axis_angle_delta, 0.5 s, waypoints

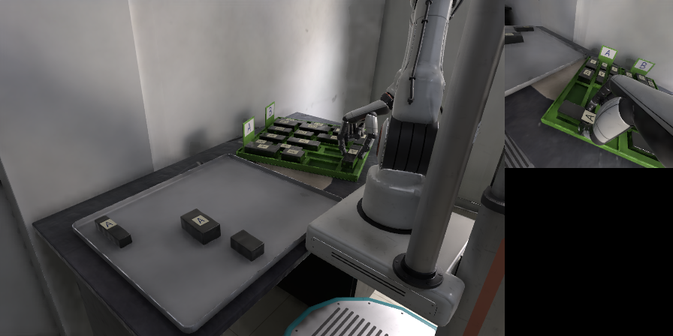R 340 -296 54, -11 32 -94, 94 34 0, 18, tips 23 40 176, 22 94 177, 9 64 89, -14 61 80, -31 59 72. Camera -193 732 573, 62 -63 -46, -71 -70 0

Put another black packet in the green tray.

position: 0.1 0.1 -0.1; gripper: 0.3; thumb: 0.3 3.5 -1.3; index: 0.6 -3.5 -1.3; middle: 0.0 0.0 0.0; ring: 0.0 0.0 0.0; little: 0.1 0.0 0.1
